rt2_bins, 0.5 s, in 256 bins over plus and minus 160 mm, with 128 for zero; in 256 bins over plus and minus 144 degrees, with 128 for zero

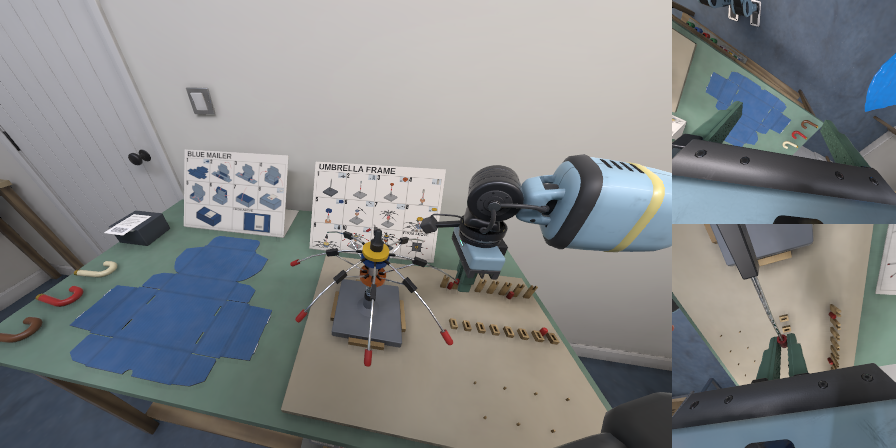R 430 -343 985, -4 -8 -100, 93 -37 -1, 11. L 371 465 1292, 0 0 -100, 0 100 0, 110. Base. Head -12 36. Camera 185 -20 1358, 79 -17 -59, -21 -98 0

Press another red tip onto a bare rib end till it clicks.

0 129 130 130 128 128 128 242 128 128 128 128 128 128 0 128 128 128 128 128
